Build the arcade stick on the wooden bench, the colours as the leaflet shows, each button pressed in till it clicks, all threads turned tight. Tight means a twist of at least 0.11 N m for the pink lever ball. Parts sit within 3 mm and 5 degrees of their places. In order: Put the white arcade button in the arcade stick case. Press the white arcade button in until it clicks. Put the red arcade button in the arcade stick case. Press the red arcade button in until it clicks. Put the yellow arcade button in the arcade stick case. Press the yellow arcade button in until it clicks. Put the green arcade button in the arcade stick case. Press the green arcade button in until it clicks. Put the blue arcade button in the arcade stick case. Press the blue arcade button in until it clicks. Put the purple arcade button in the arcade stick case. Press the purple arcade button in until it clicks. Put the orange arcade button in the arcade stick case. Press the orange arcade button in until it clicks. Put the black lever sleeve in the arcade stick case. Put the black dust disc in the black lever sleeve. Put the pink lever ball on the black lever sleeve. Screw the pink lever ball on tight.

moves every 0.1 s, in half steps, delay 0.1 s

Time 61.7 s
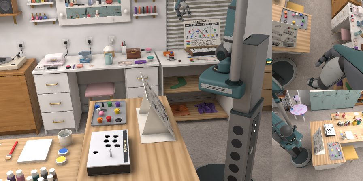C524 R573577698544585472430552549023t515521625i515573625m506544574e633537640

B509501582
B509501579
B508501575
B508501570
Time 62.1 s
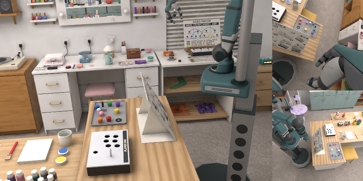C524 R557577683550585483421552531023t515521625i515573625m506544574e630537641

B507501565
B507500558
B506500550
B505500542
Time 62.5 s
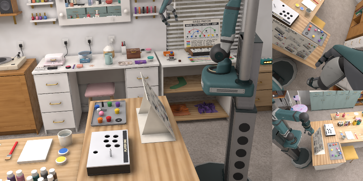C524 R547577667552585494416552513023t515521625i515573625m506544574e627537642

R501500502 B503500534
B502500524
B502500514
hold
